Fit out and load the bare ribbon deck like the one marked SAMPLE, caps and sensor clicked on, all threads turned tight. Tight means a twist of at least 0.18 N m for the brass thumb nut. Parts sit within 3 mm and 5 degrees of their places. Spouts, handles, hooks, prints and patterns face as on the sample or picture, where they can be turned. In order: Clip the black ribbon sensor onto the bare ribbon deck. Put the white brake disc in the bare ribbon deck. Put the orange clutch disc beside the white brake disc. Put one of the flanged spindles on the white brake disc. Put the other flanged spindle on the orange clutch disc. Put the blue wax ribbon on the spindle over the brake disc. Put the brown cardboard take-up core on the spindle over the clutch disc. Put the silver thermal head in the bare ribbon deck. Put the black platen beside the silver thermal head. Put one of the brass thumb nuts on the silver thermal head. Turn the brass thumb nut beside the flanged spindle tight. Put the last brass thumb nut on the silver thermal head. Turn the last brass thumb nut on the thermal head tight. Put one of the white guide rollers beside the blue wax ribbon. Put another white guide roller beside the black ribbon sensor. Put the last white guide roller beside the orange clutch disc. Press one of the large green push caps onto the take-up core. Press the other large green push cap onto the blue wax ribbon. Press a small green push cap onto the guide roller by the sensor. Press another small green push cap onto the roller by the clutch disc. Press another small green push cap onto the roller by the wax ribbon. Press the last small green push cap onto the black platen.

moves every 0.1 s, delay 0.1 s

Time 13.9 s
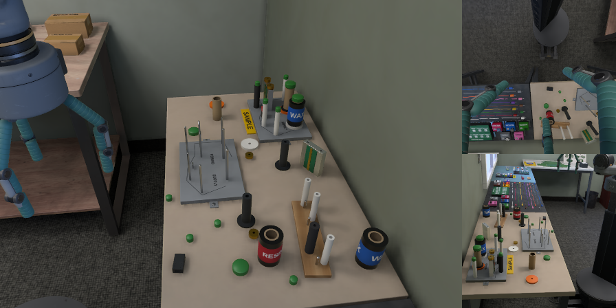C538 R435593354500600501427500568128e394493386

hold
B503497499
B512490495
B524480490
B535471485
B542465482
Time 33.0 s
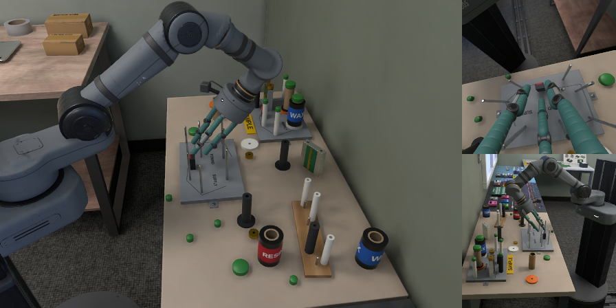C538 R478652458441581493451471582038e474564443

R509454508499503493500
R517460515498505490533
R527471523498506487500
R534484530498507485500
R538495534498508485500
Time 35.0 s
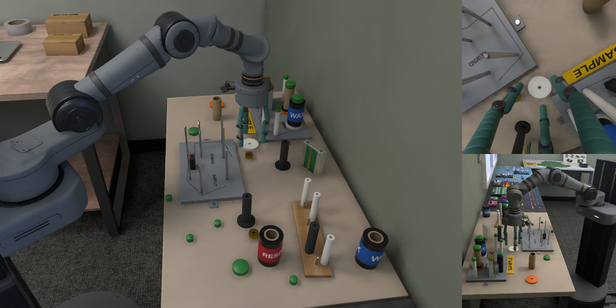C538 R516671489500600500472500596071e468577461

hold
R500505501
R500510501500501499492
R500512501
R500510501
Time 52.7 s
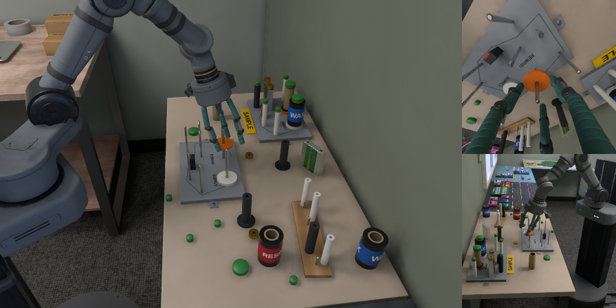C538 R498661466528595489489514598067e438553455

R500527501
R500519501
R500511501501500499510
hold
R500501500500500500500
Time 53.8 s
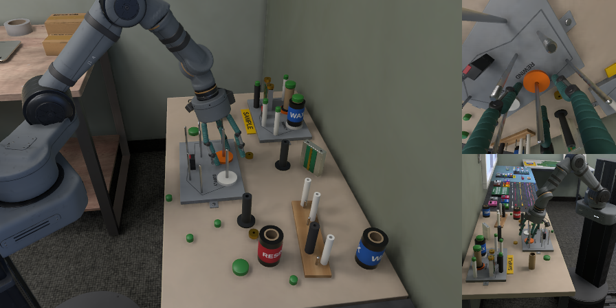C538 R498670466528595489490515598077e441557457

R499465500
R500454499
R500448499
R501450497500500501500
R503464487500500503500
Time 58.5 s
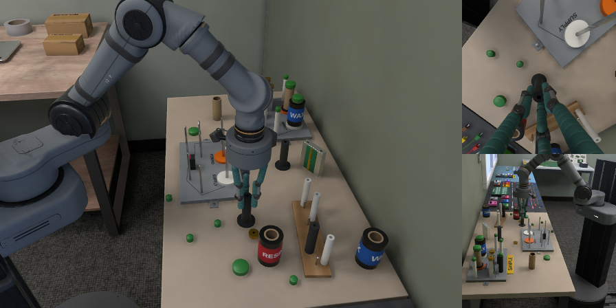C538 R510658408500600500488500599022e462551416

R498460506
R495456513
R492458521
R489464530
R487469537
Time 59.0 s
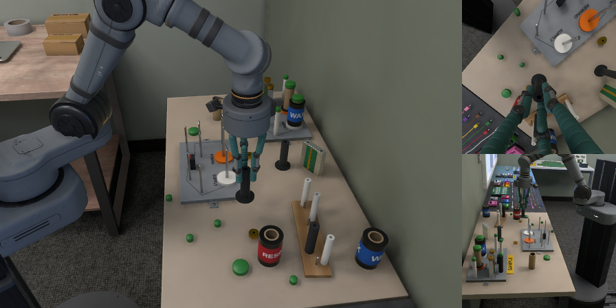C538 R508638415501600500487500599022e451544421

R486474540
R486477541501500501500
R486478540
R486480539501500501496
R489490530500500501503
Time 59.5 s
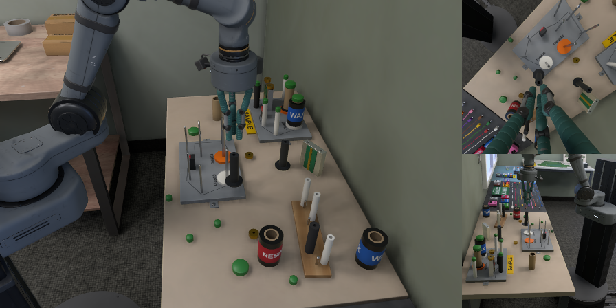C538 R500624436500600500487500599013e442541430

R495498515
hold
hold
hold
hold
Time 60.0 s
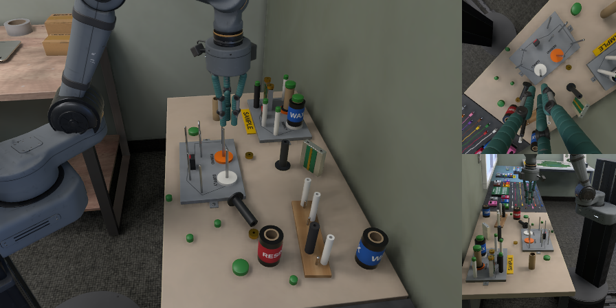C538 R498623442499600500488500599016e442541432

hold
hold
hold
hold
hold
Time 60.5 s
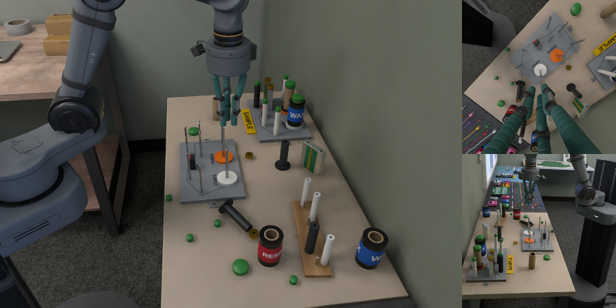C538 R498623442499600500488500599016e442541432

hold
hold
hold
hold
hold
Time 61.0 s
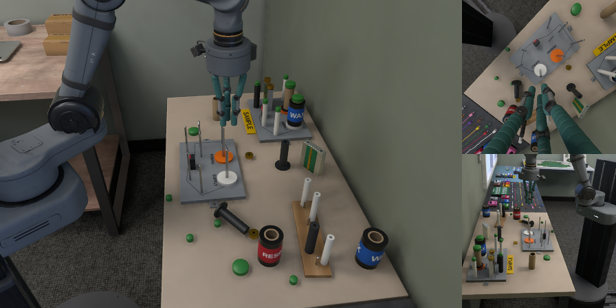C538 R498623442499600500488500599016e442541432

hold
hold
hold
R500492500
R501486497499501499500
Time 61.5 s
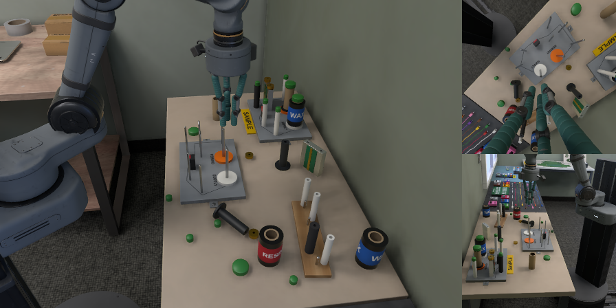C538 R498623442499600500488500599016e441541431

R503490487497503497500
R505500477496505495527
R509511465495507493500
R511518456494508491500
R511521452493508491500
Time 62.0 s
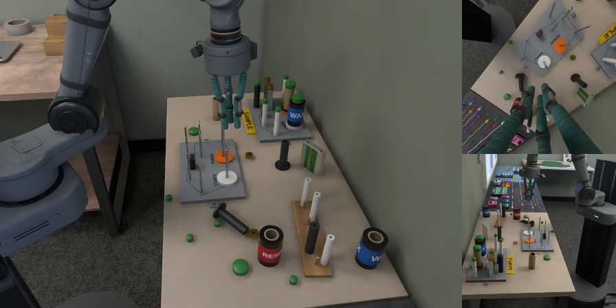C538 R501622430508599493496507600025e438539429

R511522453493508490500
R511525455494509490500
R510529457494508490500
R509536463494507490500
R507542471495506491500
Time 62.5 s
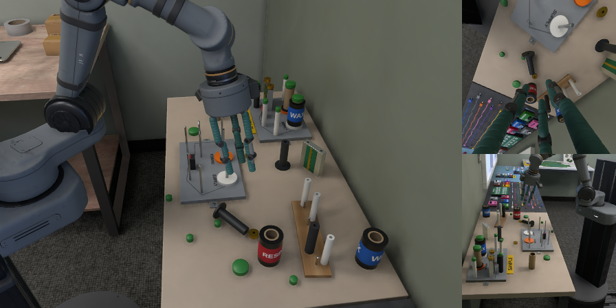C538 R507636406522595480513517598043e438540425

R504546482496505492500
R503546490497504494500
R501537498499502496500
R500525500
R500512500
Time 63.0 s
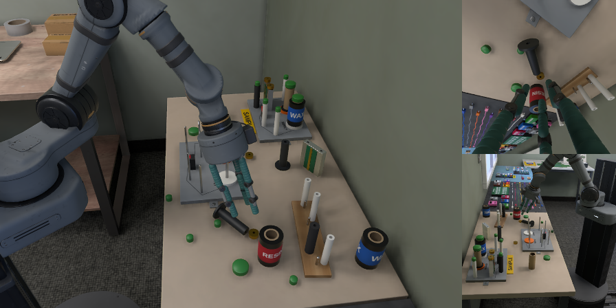C538 R508658398531592474522520595043e446548425

R500504500
hold
hold
hold
R500506499500501500500
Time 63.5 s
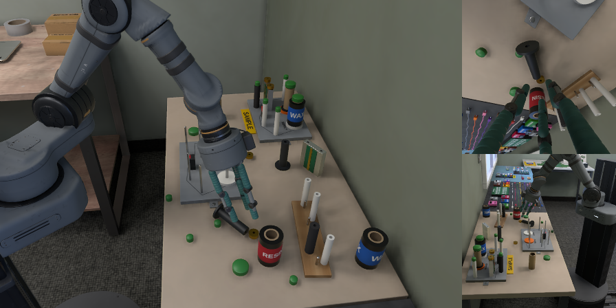C538 R508660398531591473522520595043e447549425

R500512499
R500516499
R500517500499500500500
R499518500
R500518500
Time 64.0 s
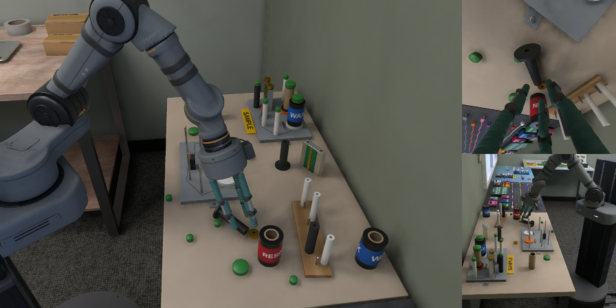C538 R508668398530591472523521595043e449555425

R500516500500500500500
R500513500
R500507500
hold
hold
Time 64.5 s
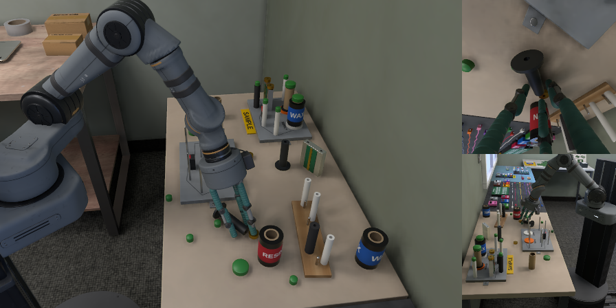C538 R508674398530591472523521595043e451560425

R500500500500500500492
hold
hold
R500499500
R500499500500500500487
R500500500
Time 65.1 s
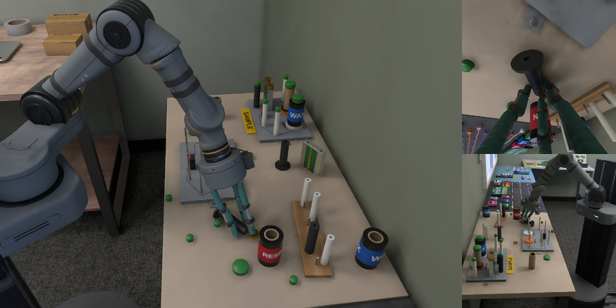C538 R508673398530591472523521595034e451560425

hold
hold
hold
R500501500500500500492
hold
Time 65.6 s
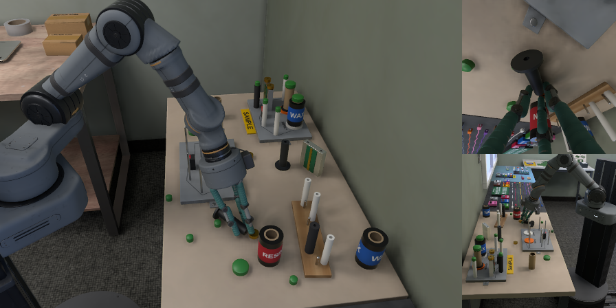C538 R508673398530591472523521595028e451560425

hold
R500494500
R500487500500502500500
R499484499501507501500
R497488498502512502500
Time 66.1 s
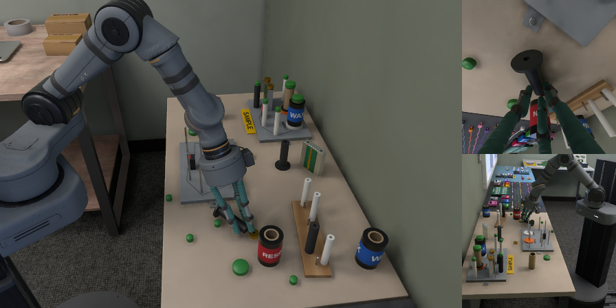C538 R508670398530591472526521594028e450556425

R496494498503515501500
R495498498503517501500
R494499499502518501500
R494500498501518501500
R495501498501517501500
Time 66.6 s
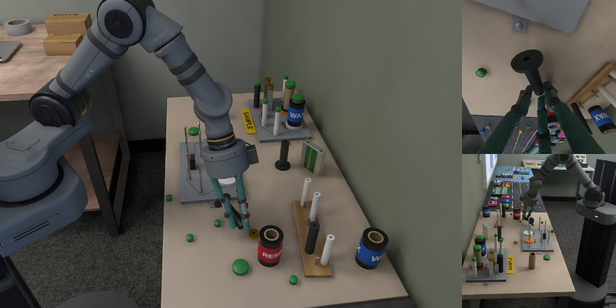C538 R505667397519593469552518584028e453556426

R495500498500517501500
R495499498500517501500
R494500498500518500500
R495500497499518500500
R495500498498517500500
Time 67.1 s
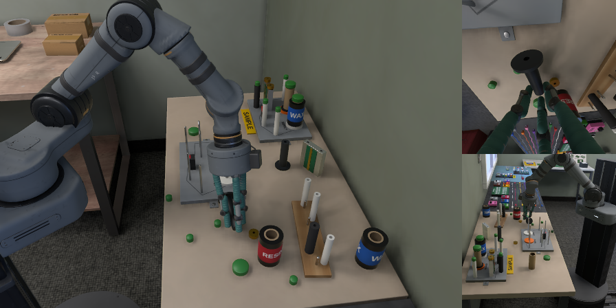C538 R502667396507593465576518562028e456558427

R495500498498517500500
R495500498498517500500
R495500498498517500500
R495503498498516500500
R497507499498510499500
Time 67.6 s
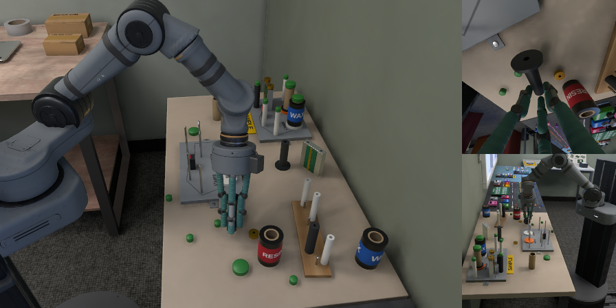C538 R500668395494592461592520534028e460562428

R499511500499504499500
R499509500
R500505500500500500500
R500502500
R500501500
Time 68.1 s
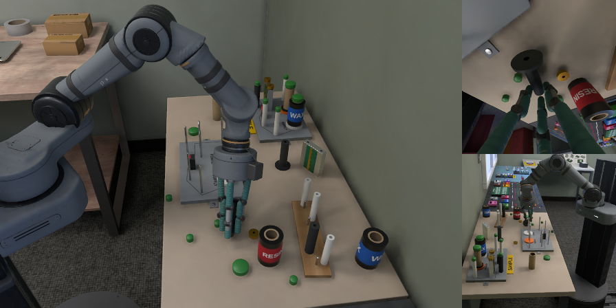C538 R499671395492591460594520528028e462564428

hold
R500500500
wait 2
R500502500501501503500
R500503500501501506500
R501505500501500507500
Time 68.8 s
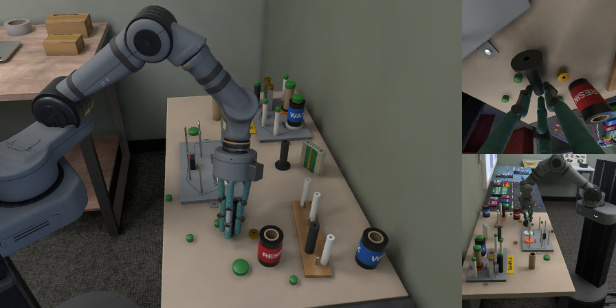C538 R499672395490591461594522527028e465566427

R501505500501500506510
R500502500501500504509
hold
hold
hold
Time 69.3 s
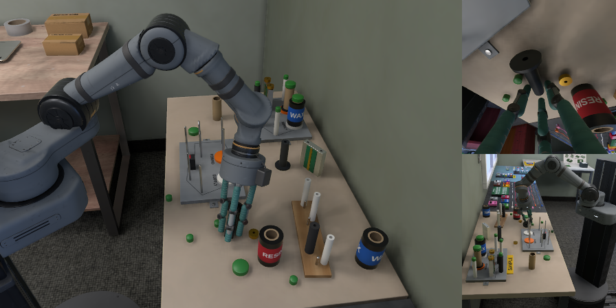C538 R499673395483591462591529528037e468568426

hold
hold
R500493500
R500485500502502499500
R500482500506505497500
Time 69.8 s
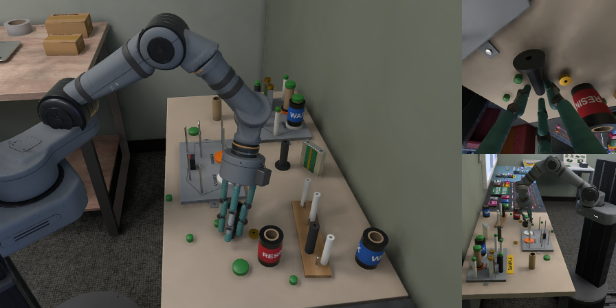C538 R500671395483591462592529528037e467566426

R500484500510508494506
R500489500513510493500
R499494501513511494500
R500496500514512495500
R500497501514512495500
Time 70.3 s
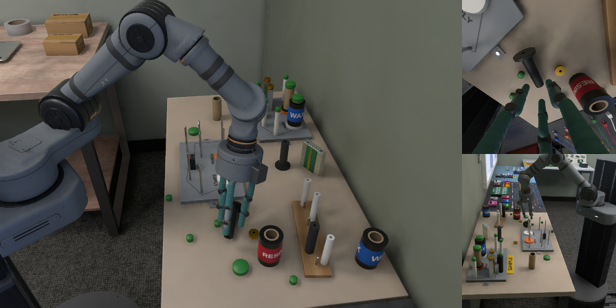C538 R499665396488598483598514516043e461558417

R500497500514512495500
R500496500514511496500
R500496501514511497500
R500497501515512497500
R499497501515512498500
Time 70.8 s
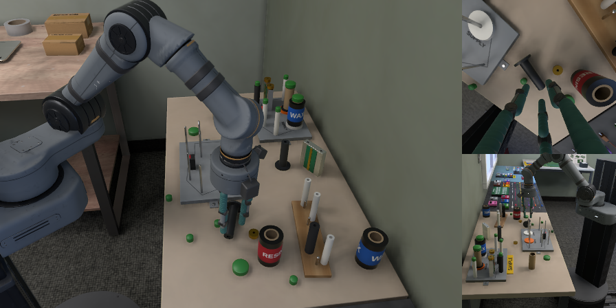C538 R500663396496599511600505497043e459556406

R499496500515511499500
R500496501515511499500
R500496501515511500500
R499496501515511500500
R500496501516511501500
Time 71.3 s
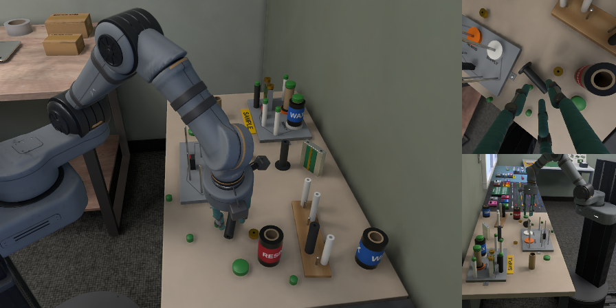C538 R499661397503593538597506477043e459557394

R500496501516510502500
R500495500516510502500
R499495501516510502500
R499495501516509503500
R500496500516509504500
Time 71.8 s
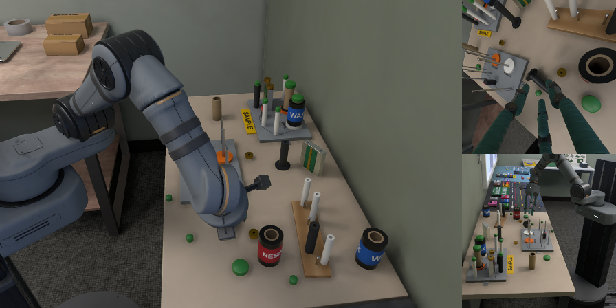C538 R499658397510578562591518463043e461562380

R500496500516509504500
R499495501516508504500
R499495501516507504500
R500496500515506505500
R500499500514505504500
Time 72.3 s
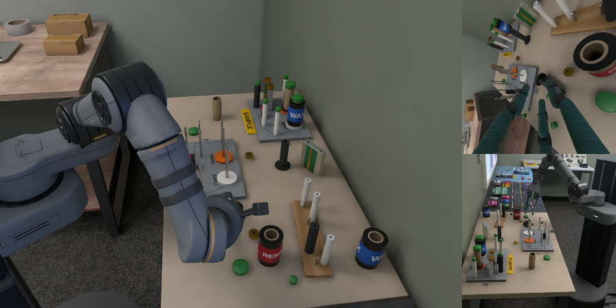C538 R500656397515558580583536458043e463570367

R500506501509503502500
R500512501503502501500
R499509501
R500504500
R500501499
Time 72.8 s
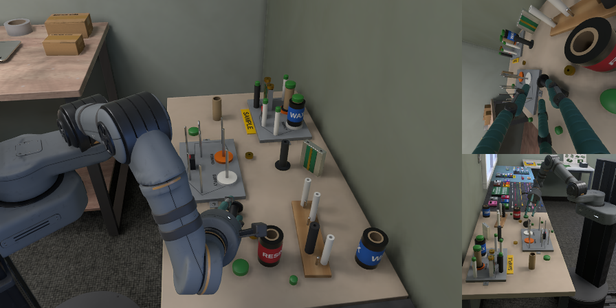C538 R500659397517550585580543458043e465576362

hold
hold
hold
R500505500500498500500
R501511500501497501500e505514500
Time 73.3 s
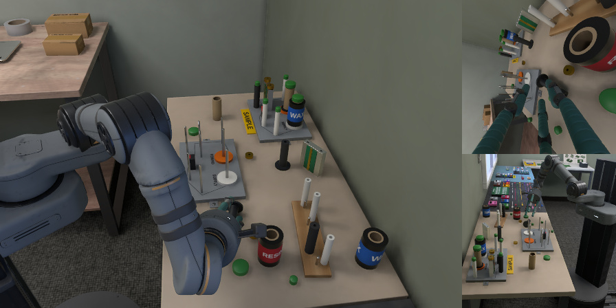C538 R500660397516550585580543459043e465576362

R502515500e506516497
R501517501
R500517499
R499517499
R500515500
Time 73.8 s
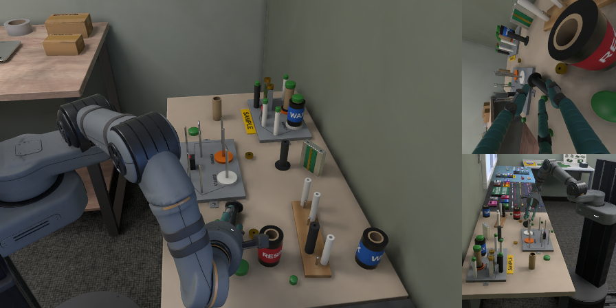C538 R500668397514549586581544461043e468584360

R500513500499500500492
R500508500
hold
R500500500
R500500500
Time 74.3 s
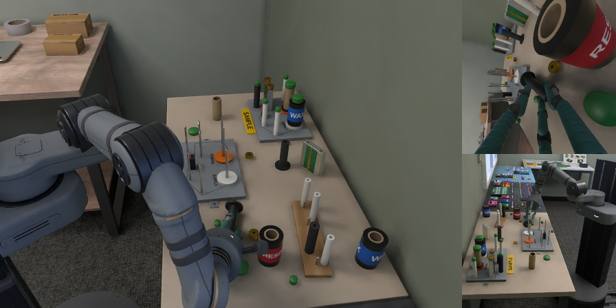C538 R500672397514550586581544461035e469587359

hold
R500500500500500500487
R500501500
hold
hold
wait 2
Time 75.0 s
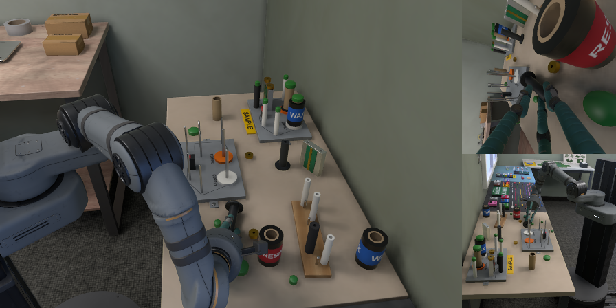C538 R500672397514550586581544461028e469587359

R500500500500500500492
hold
hold
hold
hold
R500492500
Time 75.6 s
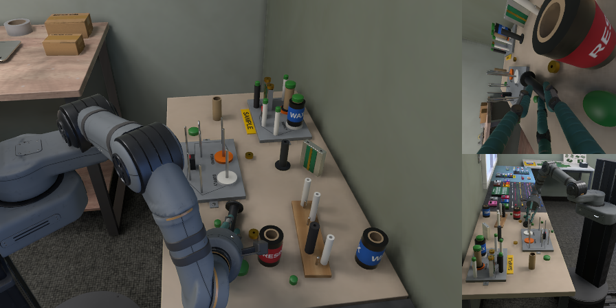C538 R500672397514550586581544461028e469587359

R500482500498500500500
R500469501492500501500
R500459504486500502500
R500458508483499503500
R500463511482499504500
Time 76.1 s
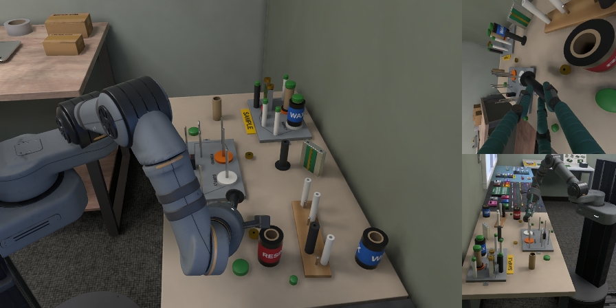C538 R500656399513565575580538453028e462566374

R500469513483499504500
R500473516483500503500
R499476518482500503500
R500479519482500503500
R500482520482499503500
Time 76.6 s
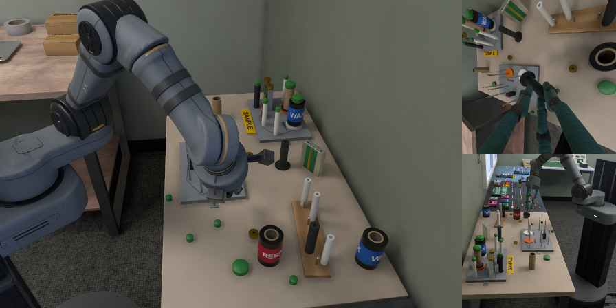C538 R499642407508587549577525442028e452549400

R500484521482500503500
R500485522482500503500
R500486523481500503500
R500488524481500503500
R500489524482500503500
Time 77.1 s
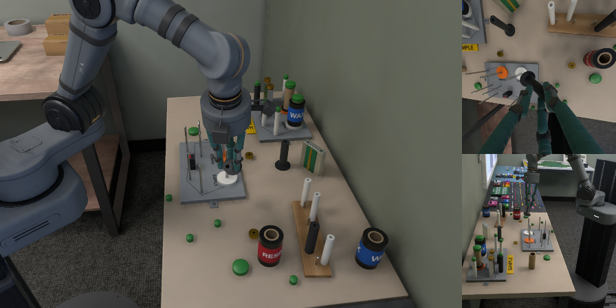C538 R499634419502599516577509437028e444543421

R500489524482500503500
R499488524482500503500
R499488525482500503500
R499489525482500503500
R499489524482500503500
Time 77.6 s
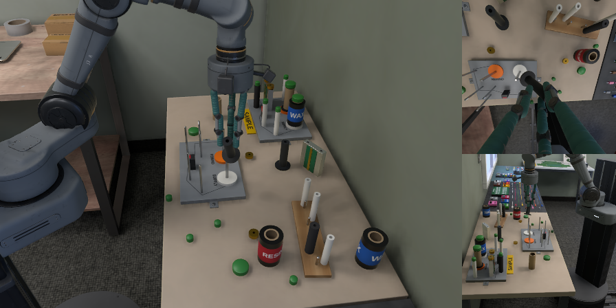C538 R499628432496598482577491437028e444546437

R499488523482500503500
R500488523481500503500
R500489523481500503500
R499494521482500503500
R499501517483500503500
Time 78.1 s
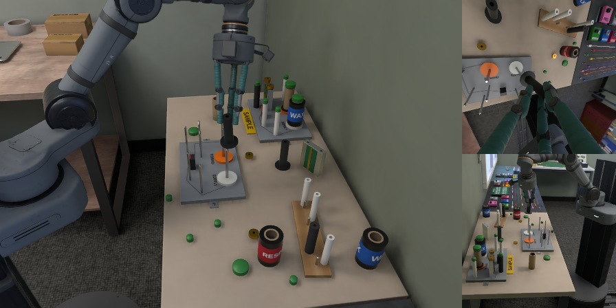C538 R498622444491586450578474443028e453555453

R499509510488500503500
R500515504493500502500
R501512499
R500506499
hold
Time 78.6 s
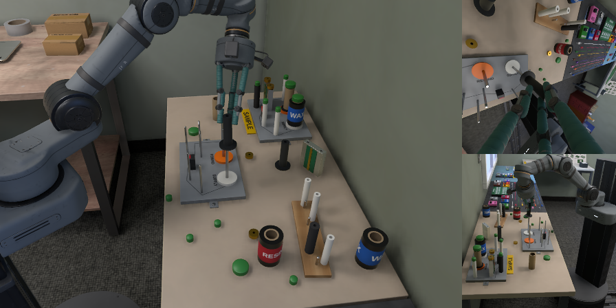C538 R498627447489579439578469446028e458562460

R500501500
hold
hold
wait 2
R500501500
R499503500500500501500
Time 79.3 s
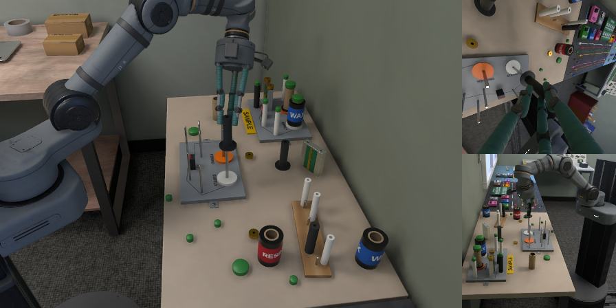C538 R498627447489579440578470446028e457562460

R499505500501500502500
R499505500
R500504499
R500504500
R500505500
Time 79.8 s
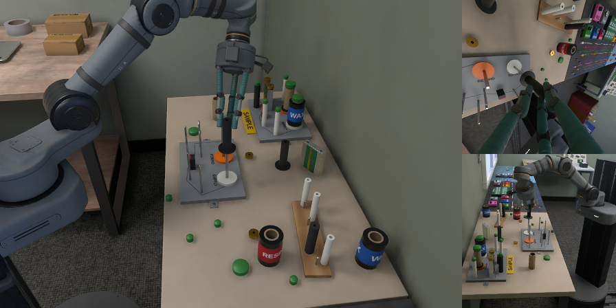C538 R498630447488579440579471446028e458563460

R500504500
R500502500
hold
R500500500
hold
R500501500
R500508500
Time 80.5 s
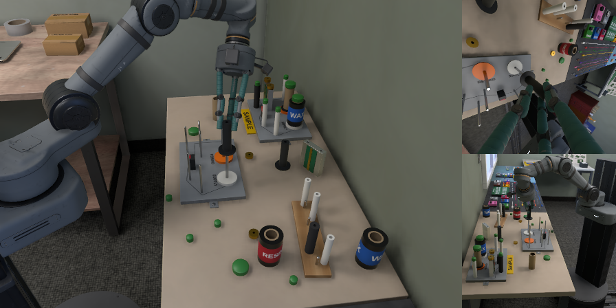C538 R498631447488579440579471446028e458563460

R500518500
R500530500
R500539501
R500542500
R499538500
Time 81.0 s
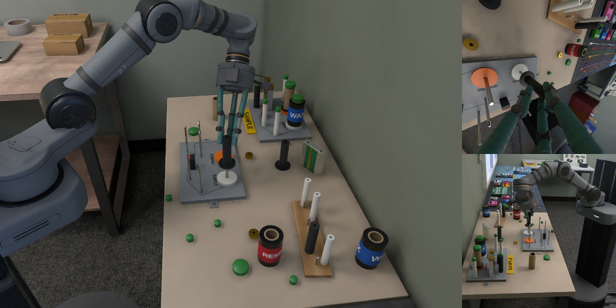C538 R498648447487579440579471446028e460570463

R499526500
R500515500501500500510
R500506500
hold
hold
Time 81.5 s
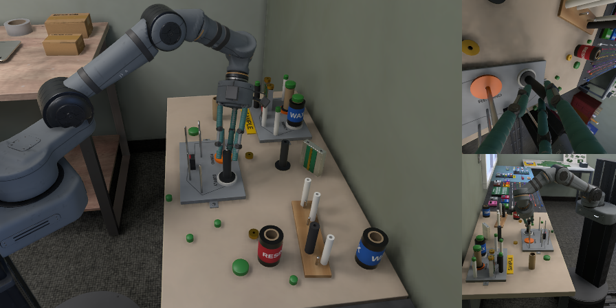C538 R498656447487579440579472446038e461574464

hold
R500500500
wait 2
R500492500
R500483500500499500500
R501474500501496502500
